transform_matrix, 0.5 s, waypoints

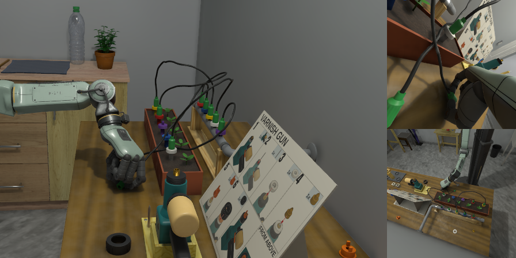R 427 325 3, 9 -29 -95, 98 18 4, 2, tips 22 40 127, 29 69 130, 8 52 78, -13 50 70. Base. Camera 1332 -272 564, -69 64 -33, 66 74 7
matrix: -0.159 0.983 0.087 0.427 0.940 0.178 -0.290 0.325 -0.301 0.036 -0.953 0.003; gripper: 0.002; thumb: 0.022 0.040 0.127; index: 0.029 0.069 0.130; middle: 0.008 0.052 0.078; ring: -0.013 0.050 0.070
base: 0.000 0.000 0.000

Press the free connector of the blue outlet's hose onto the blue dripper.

matrix: -0.160 0.983 0.087 0.427 0.940 0.178 -0.290 0.325 -0.301 0.036 -0.953 0.012; gripper: 0.000; thumb: 0.024 0.054 0.121; index: 0.027 0.056 0.122; middle: 0.008 0.054 0.076; ring: -0.013 0.051 0.068
